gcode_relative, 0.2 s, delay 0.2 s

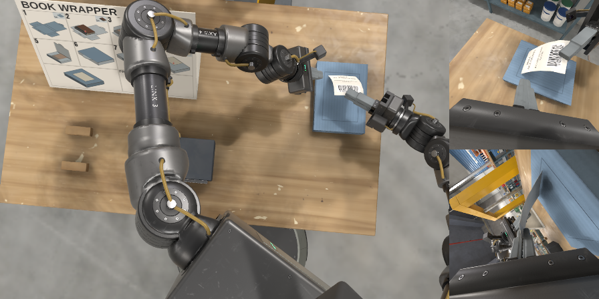R 553 93 115, -8 98 -17, -29 -19 -94, 0. L 553 191 87, 45 -47 -76, -73 -68 0, 0. Base. Camera 169 208 1270, 6 5 -100, 60 -80 0

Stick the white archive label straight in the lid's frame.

T1 G91 G1 X0.0 Y0.0 Z0.0 A0.0 B0.0 C0.0 S0.0
T2 G91 G1 X0.0 Y0.0 Z0.0 A0.0 B0.0 C0.0 S0.3
